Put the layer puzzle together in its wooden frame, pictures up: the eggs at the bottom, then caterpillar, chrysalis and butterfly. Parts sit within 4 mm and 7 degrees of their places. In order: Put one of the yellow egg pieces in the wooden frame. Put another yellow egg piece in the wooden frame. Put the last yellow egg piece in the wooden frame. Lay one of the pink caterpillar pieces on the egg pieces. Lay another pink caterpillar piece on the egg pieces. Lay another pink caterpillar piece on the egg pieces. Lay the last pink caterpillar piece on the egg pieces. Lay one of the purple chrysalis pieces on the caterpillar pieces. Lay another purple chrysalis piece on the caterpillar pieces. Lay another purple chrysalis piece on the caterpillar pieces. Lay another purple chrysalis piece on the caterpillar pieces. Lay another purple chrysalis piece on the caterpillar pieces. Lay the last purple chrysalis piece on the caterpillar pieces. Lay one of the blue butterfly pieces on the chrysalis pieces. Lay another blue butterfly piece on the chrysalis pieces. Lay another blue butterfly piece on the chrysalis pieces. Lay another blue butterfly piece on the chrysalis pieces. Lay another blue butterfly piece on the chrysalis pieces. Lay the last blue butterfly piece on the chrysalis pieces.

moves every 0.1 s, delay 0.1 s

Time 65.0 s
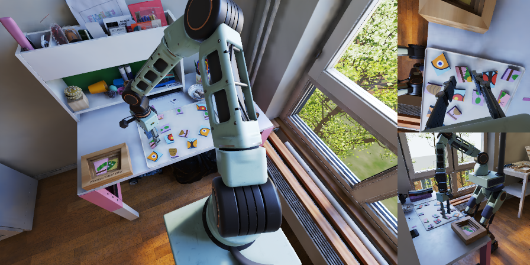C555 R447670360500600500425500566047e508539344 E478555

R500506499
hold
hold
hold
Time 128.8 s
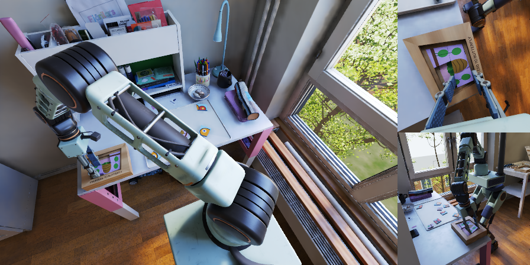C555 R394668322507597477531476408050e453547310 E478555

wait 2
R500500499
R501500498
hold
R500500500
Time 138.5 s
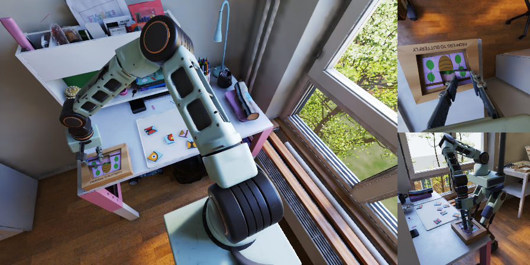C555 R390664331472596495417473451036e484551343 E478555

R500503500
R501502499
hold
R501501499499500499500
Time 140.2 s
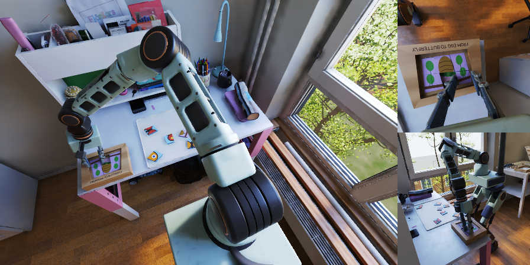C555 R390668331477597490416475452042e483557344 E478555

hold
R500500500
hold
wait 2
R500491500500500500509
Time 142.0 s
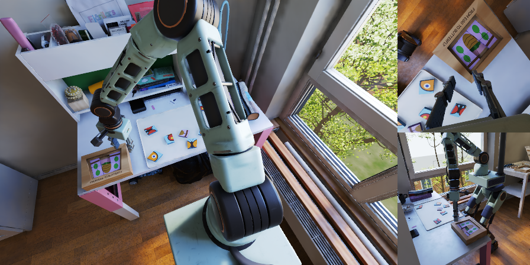C555 R419662345483598505404482520051e497532336 E478555

R552500524497537496500
R552500523497537496500e519491497
R552500523497536496500e520493498
R551500523496535497500
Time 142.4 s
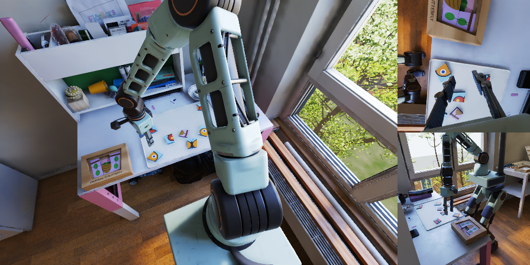C555 R445662356493599508433489573051e505526333 E478555

R552500524496536498500
R551500524496536499500
R549500522496535499500
R542501519497529499500
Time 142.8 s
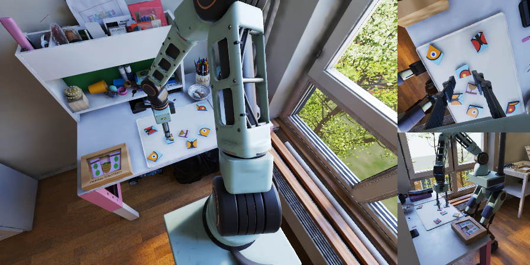C555 R467662367499600504481496598051e515524333 E478555

R534501515498523499500
R520501509499514500500
R510502505499507500500
R503507501
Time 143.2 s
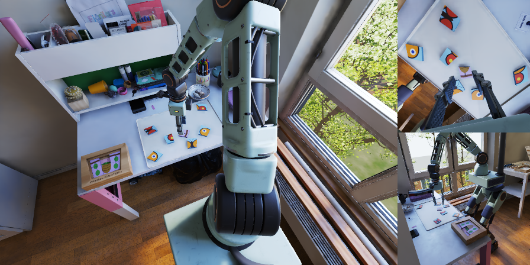C555 R481662373500600500514500599051e521524333 E478555

R500513500
R499513500
R500510500
R500505500
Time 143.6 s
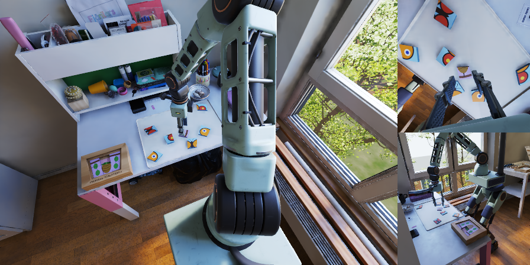C555 R483666373500600500517501599051e521526336 E478555

hold
hold
hold
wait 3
R500505500
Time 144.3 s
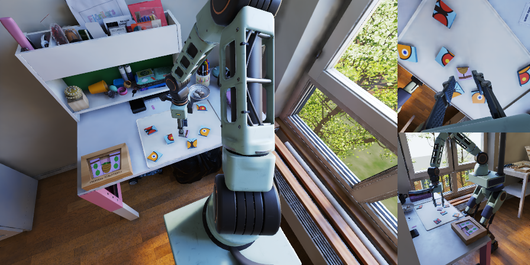C555 R483668373500600500517500599051e520527336 E478555

R500510501
R500513501500501501500
R500514501
R500510501
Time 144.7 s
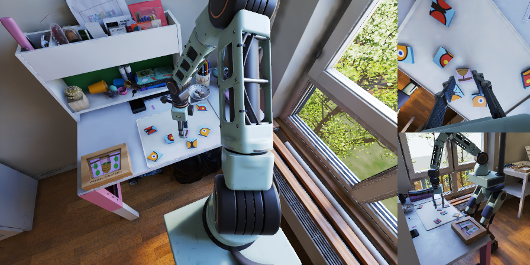C555 R483671374499600500517500598051e520529338 E478555

R500506501
hold
hold
R500500500501500500488
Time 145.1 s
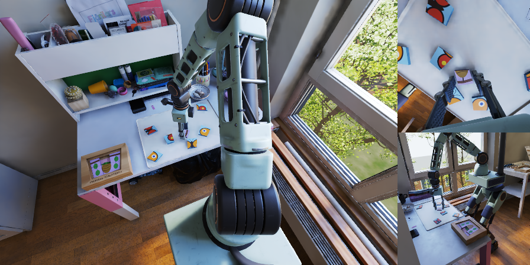C555 R483674374499600500518500598051e519531340 E478555

hold
hold
hold
hold
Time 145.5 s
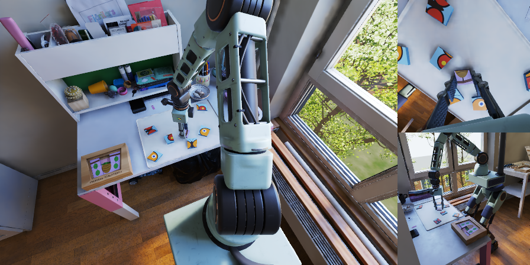C555 R483674374499600501518500598041e518531340 E478555

hold
R500492500500500500497
R499483499500499500500
R496473497499496500500
R490469495499492499500
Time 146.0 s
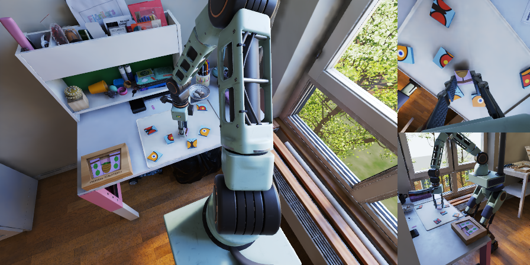C555 R482669374499600501516500599041e519529338 E478555

R478477490499484499500
R466488484498475499500
R458496480498469498500e485506506
R454499478498465497500
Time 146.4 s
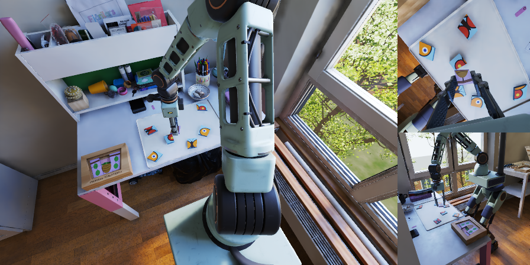C555 R473661369500600499493501600041e518525334 E478555

R452500477499464498500
R452501476499464498500
R452500477499464498500
R452500477500464497500
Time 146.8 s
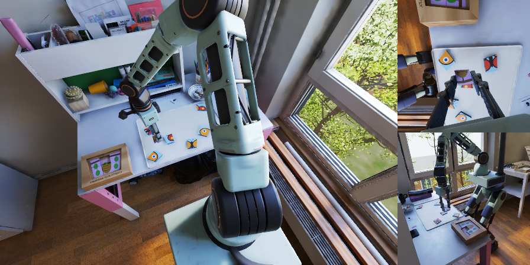C555 R453661359505600498443504582041e508529337 E478555

R453500477501464498500
R452500476501464498500
R451500477501464498500
R451500477501464498500e466519497
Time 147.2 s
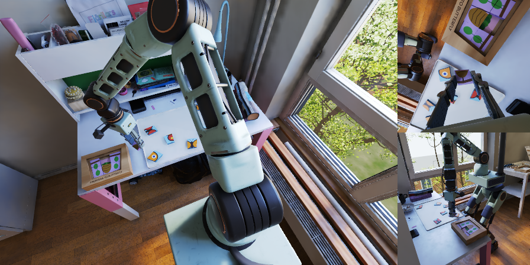C555 R429661348510599504406508534041e493535337 E478555

R453500478502465498500e467519495
R452500478502465499500
R454502478502466499500
R460504481502470499500
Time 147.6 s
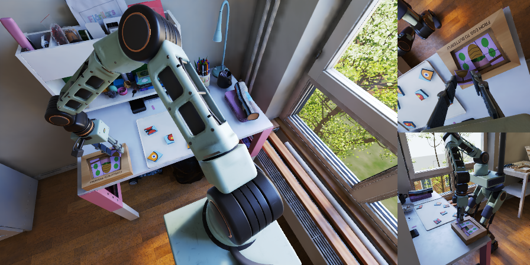C555 R408661338509599511402511482041e478543335 E478555

R472504487502479500500
R482501492501486501500
R493500497501494501500
hold
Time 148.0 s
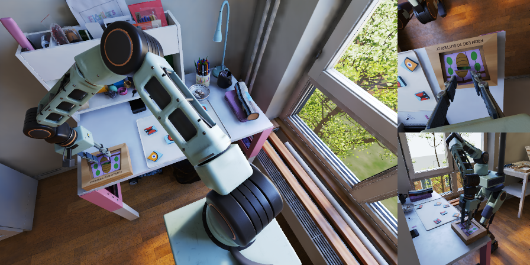C555 R398662333506599516411513457041e469548331 E478555

R500500500
hold
R500500500
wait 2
R500503500499500500500
R500506500
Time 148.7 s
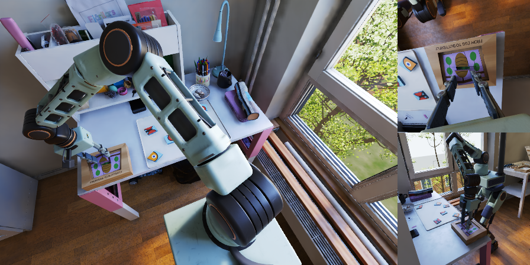C555 R397662333505599516411512455041e469548331 E478555

R500507501
R500506500
R500505500499500499500
R500504500
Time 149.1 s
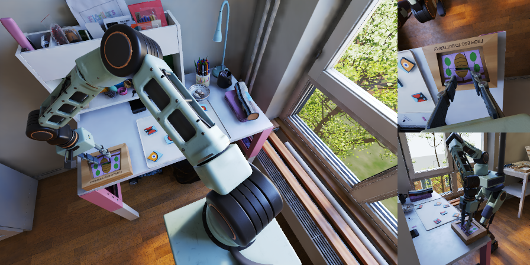C555 R397665333505599515411512455041e468550331 E478555

R500504500500500500500
R500504500
R500503499
R499501498
